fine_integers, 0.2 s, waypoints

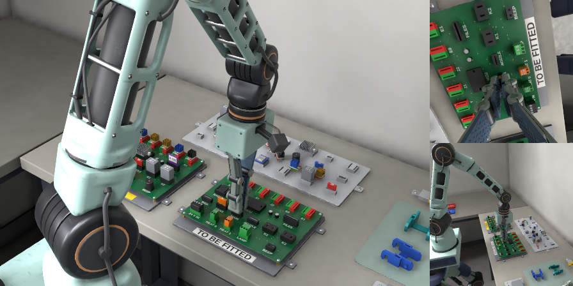R 378 6 43, -6 0 -100, -100 -5 6, 4. Base. Camera -336 -493 749, 66 51 -55, 63 -78 3
37770,605,4308,22447,-21341,-613,382,0,0,0

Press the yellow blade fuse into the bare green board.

37634,628,4156,22478,-21385,-677,0,-2,26,-4
